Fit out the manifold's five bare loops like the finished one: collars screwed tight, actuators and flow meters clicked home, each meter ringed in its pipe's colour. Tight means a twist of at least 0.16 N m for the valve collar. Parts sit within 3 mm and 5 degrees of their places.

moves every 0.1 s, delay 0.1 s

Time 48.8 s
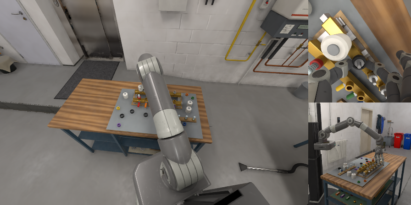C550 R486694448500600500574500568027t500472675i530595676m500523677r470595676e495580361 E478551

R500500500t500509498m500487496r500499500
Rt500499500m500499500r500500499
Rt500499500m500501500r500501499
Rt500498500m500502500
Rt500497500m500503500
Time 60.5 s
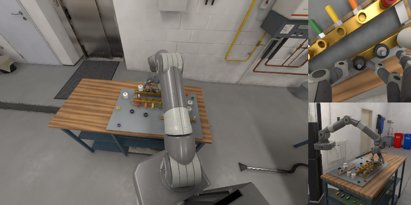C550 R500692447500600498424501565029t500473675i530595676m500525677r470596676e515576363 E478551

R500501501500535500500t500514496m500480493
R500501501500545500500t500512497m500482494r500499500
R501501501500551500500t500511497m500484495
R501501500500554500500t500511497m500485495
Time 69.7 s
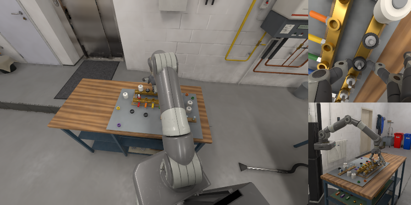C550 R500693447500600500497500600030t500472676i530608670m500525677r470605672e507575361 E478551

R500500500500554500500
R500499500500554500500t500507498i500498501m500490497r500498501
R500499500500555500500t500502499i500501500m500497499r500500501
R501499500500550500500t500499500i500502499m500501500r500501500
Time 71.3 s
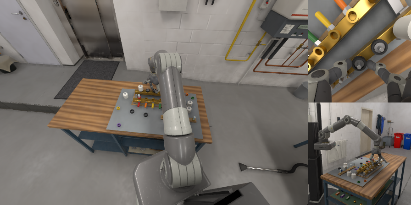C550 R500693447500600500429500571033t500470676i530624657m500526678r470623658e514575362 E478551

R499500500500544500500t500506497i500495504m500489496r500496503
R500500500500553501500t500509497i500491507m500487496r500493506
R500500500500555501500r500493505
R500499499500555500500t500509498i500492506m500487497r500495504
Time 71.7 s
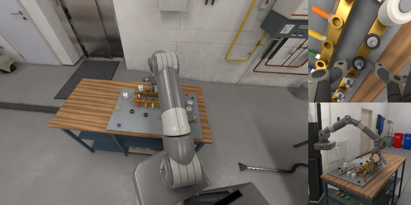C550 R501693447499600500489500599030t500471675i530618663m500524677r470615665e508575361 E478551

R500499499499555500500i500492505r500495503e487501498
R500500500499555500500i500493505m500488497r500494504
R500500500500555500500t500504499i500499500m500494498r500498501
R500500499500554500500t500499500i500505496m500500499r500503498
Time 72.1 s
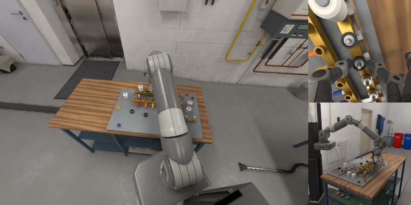C550 R500693447499600500567501574029t500472676i530609669m500524678r470608670e501576360 E478551

R500500500500529500500t500498500i500506496m500502500
R500500500500485500500t500497500m500502500
R500500500500455500500t500496500m500503500
R500500500500446500500t500498500
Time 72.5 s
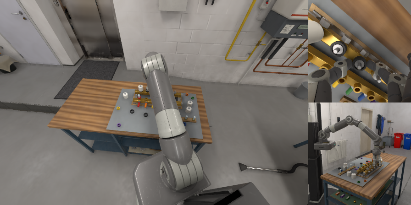C550 R501693447499600500577501563035t500469676i530615664m500527678r470611668e502576361 E478551

R500499500500445500500i500501499m500502500r500503498
R500499500501446500500t500499500i500505496m500502500r500508494
R500499500501446500500t500501500i500507494m500500501r500509493
R500500500500446500500i500507495r500508493
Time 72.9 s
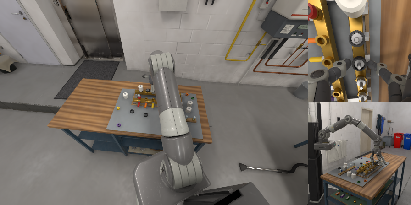C550 R500693447499600500504500600039t500468676i530618662m500530678r470617664e510575361 E478551

R500501500500446500500t500505500i500505496m500496500r500506494
R500501500500446500500t500505500m500495500
R500500500500468500500t500502500m500496499r500504496
R500499500500507500500t500504499i500496503m500493498r500503498
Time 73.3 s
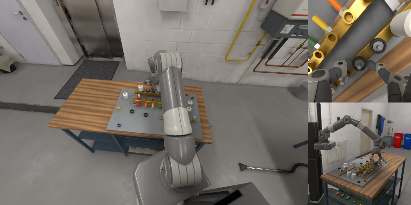C550 R500693447499600500431499573033t500470676i530624657m500527678r470619662e515575362 E478551

R500500500500536500500t500508497i500493506m500488496r500499501
R500500500500549500500t500509497i500492506m500486496r500494504
R500499500499554500500t500510497i500492506m500486496r500491507
R500499500499555500500i500492506r500492506
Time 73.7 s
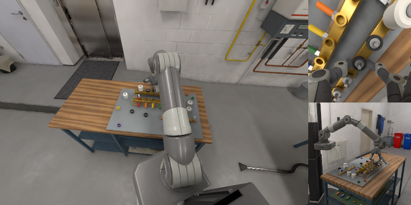C550 R500693447499600500480500598030t500471676i530617663m500525678r470616664e510575362 E478551

R500499500500555500500i500492505r500492505
R500499500500555500500i500492505r500493504
R500499500500555500500t500506498i500497502m500491497r500498501
R500499500500555500500t500501500i500503498m500498500r500504498
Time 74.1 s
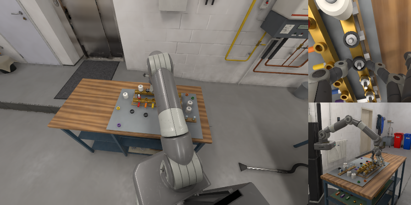C550 R501694447499600500561500580030t500471676i530607670m500525678r470606671e502576361 E478551

R500499499500544500500t500499500i500505497m500501500
R500499500500503500500t500498500m500502500r500503498
R500500500500464500500t500496500m500503500
R501500500500448500500
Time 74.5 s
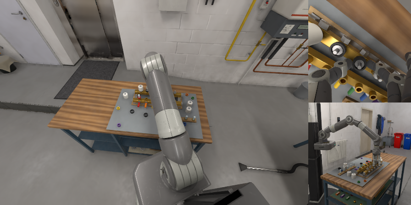C550 R501693447499600500582500557035t500470676i530612667m500527678r470611668e502576360 E478551

R501500500500445500500i500505497m500503500r500505496
R499500500500445500500i500508494m500503500r500509493
R500500500500446500500t500501500i500509493m500500499r500510492
R500500500500446500500m500499500r500508494
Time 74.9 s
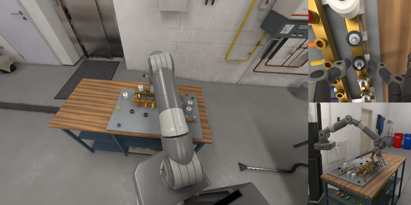C550 R500693447500600500512500599041t500467676i530618663m500531678r470618663e509576361 E478551

R500500500500446500500t500505500i500507494m500495500r500506495
R500500500500446500500t500505500
R500500500500455500500t500502500m500499500r500501499
R500500500500491500500t500503499i500500499m500496499r500499500
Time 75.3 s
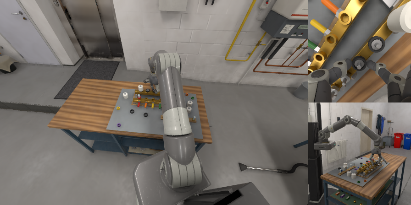C550 R500693447500600500435500576033t500470676i530624658m500527678r470625657e515576362 E478551

R499500500500527500500t500506498i500496503m500491497r500496503
R499500500500546500500t500509497i500493506m500486495r500493506
R500500500500553500500i500492506m500488496r500492506
R500499500500555500500t500510497i500492506m500487496r500492506
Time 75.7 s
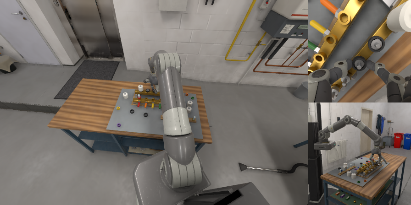C550 R501694447500600500472500596030t500472675i530619661m500524677r470619661e510576362 E478551

R500499500500555500500i500492506r500492506
R500499500500555500500i500492505r500492505
R500499500500555500500t500508498m500489497
R500499500500555500500t500503499i500500499m500495499r500500499
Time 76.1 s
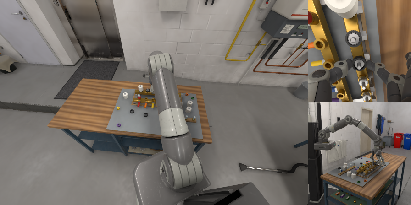C550 R501694447500600500554501584029t500472675i530609669m500524677r470609669e503576361 E478551

R500499500500553500500t500499500i500506496m500501500r500506496
R500499500500521500500t500498500m500502500
R500500500500476500500t500497500m500503500
R500500500501451500500t500497500
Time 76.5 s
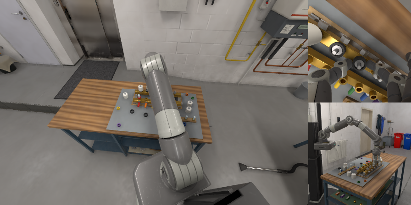C550 R501693447499600500586501551034t500470676i530613666m500527678r470613666e501577360 E478551

R500500500501446500500
R500500500500446500500i500503498m500502500r500503498
R500500500500446500500t500501500i500507495m500501500r500507495
R500500500500446500500i500508494r500508494
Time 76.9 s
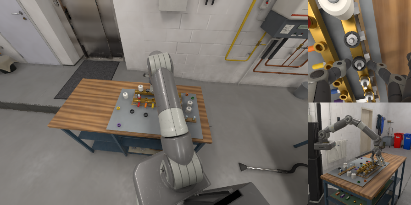C550 R501694447499600500521500598038t500468676i530615665m500529678r470615665e508575361 E478551

R500499500500446500500i500508493m500499500r500508493
R500500500500446500500t500504500m500496500
R500500500500446500500t500504500
R500500499500463500500t500500501m500500501
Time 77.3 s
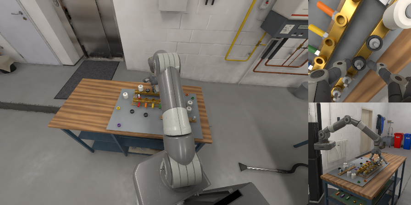C550 R500693447499600500441500581034t500470676i530624657m500527678r470624657e515576362 E478551

R500500500500485500500t500502499i500499501m500497499r500499501
Rt500506498i500497503m500491497r500497503
Rt500509497i500493506m500486495r500494505
R500500500500502500500i500492506m500488496r500492506
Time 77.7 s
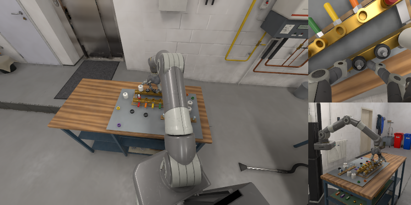C550 R500694447499600500423500564031t500471675i530622659m500525677r470622659e516576362 E478551

R500499500500513500500t500509497i500492506m500487496r500492506
R500499500500530500500t500509498i500492506r500492506
R500499500500543500500i500492505r500492505
R500499500500551500500i500492505r500492505
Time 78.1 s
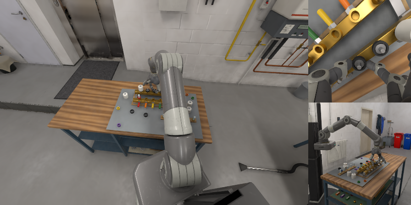C550 R500694447499600500447500585030t500471675i530612666m500525677r470612666e513575362 E478551

R500500500500554500500i500492505r500492505
R500500500500555500500i500492504r500493504
R500499500500555500500i500492504r500493504
R500500500500554500500i500493504r500493504
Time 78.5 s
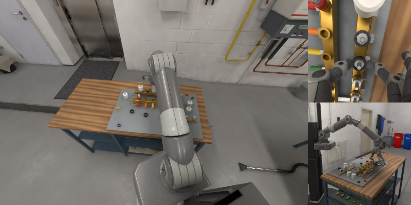C550 R501694447499600500527500596030t500471676i530602672m500525677r470603672e506576361 E478551

R500500500500554500500t500505498i500499501m500493498r500498501
R500499500500555500500t500501500i500504498m500499500r500503498
R500499500500537500500t500499500m500501500r500505497
R500500500500494500500t500497500m500502500
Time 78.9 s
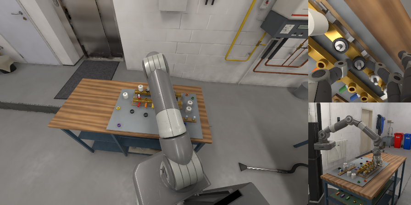C550 R501693447499600500588500547032t500470676i530601673m500526678r470601673e499577360 E478551

R500500500500459500500t500496500m500503500
R501500500500447500500t500497500
R501500500500445500500i500508495m500503500r500508496
R500500500500445500500i500513492r500514491
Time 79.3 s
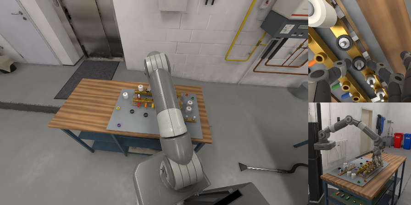C550 R501694447499600500548500588038t500467676i530603672m500529678r470604671e506576361 E478551

R500499500501446500500t500501500i500520486m500498500r500519487
R499499500501446500500t500505499i500512492m500493499r500510493
R499500500500446500500t500505500i500509493m500496500r500507494
R500501500500447500500t500505500m500497500
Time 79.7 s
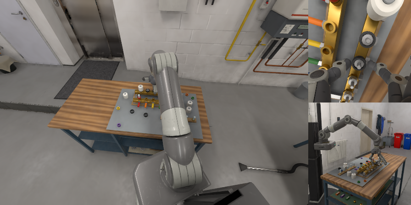C550 R500693447499600501466499594034t500469675i530622659m500526677r470622660e513575362 E478551

R501501500500461500500t500501500m500499500
R500500500500499500500t500504499i500497502m500494499r500498502
R499500500500532500500t500507498i500493506m500488497r500493506
R500500500500548500500i500492506m500488496
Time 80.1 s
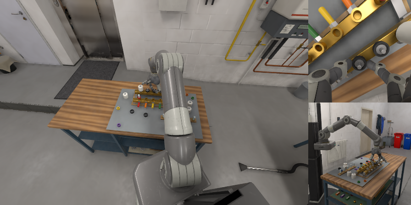C550 R500694447499600500441499581031t500471676i530622659m500525678r470623659e513575362 E478551

R500500499499554500500t500508497i500492506m500489496r500492506
R500499499499555500500i500492506r500492506
R500499500500555500500t500510497i500492505m500486496r500492505
R500499500500555500500i500492505r500492505
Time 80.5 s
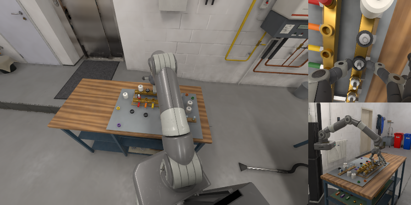C550 R501694447499600500518500598029t500471675i530612667m500524677r470613666e506576361 E478551

R500499500500555500500t500507498i500495503m500490497r500495503
R500499500500555500500t500502499i500502499m500497499r500502499
R500499500500549500500t500499500i500505497m500501500r500505497
R500500500500512500500t500498500m500502500
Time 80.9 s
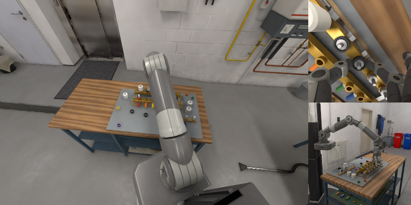C550 R501694447499600500586500552031t500471675i530608669m500525678r470609669e499577360 E478551

R500500500500469500500t500497500m500503500
R500500500500449500500t500497500
R500500500500445500500m500502500
R500500500500445500500i500504498m500502500r500503498
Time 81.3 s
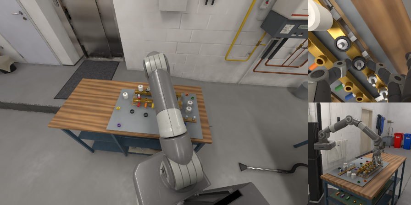C550 R500694447499600500555500583037t500468675i530611667m500528678r470612667e504576361 E478551

R500499500500446500500t500501500i500508494m500501500r500508494
R500499500500446500500i500509493r500509493
R500500500500446500500t500502500i500508493m500497500r500509492
R500500500500446500500t500504500i500508493m500496500r500506495
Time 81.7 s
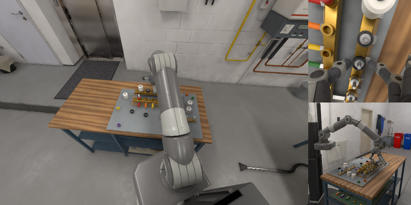C550 R500694447500600500475500597037t500468675i530618663m500529678r470620661e512575362 E478551

R500500500500451500500
R500500500500483500500t500501500m500501500
R500500500500521500500t500502500i500502498m500495499r500498502
R499500500500544500500t500506499i500498502m500489497r500493506
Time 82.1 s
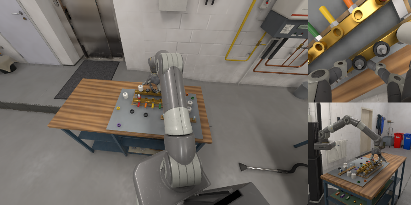C550 R501694447500600500436500577034t500470676i530622659m500527678r470625657e514576362 E478551

R499500500500552500500t500508498i500494505m500486496r500493506
R500500500500555500500t500508497i500492507r500492506
R501500499500555500500t500510497i500492506m500487496r500492506
R500500499500555500500i500494505r500492506
